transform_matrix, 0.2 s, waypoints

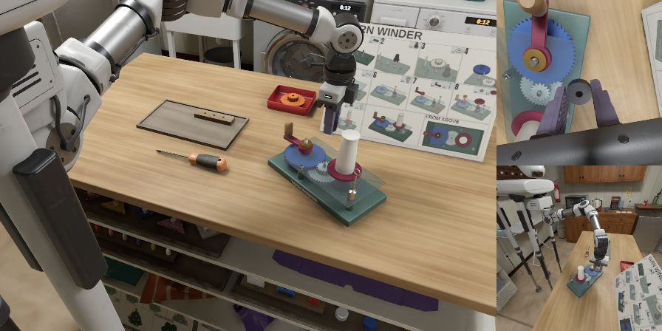R 737 -336 937, 1 0 -100, 99 -14 1, 28. Base. Camera -60 -451 1470, 71 29 -64, 37 -93 -1
matrix: 0.137 0.991 0.006 0.737 0.991 -0.137 0.001 -0.336 0.002 0.006 -1.000 0.937; gripper: 0.028
base: 0.000 0.000 0.000

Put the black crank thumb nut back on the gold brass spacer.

matrix: 0.102 0.995 -0.003 0.706 0.995 -0.102 0.004 -0.302 0.004 -0.004 -1.000 0.940; gripper: 0.019
